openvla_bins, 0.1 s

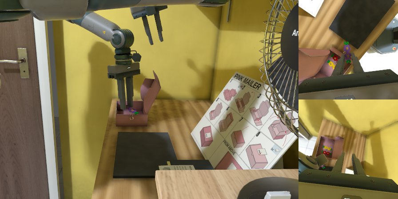R 27 -241 959, 22 70 68, 95 -32 2, 30. L -90 23 958, 4 96 27, -66 23 -72, 27. Base. Camera 416, 5 -95 -30

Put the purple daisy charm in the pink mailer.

128 128 128 128 128 128 60 127 126 135 128 118 124 52 128 128 128
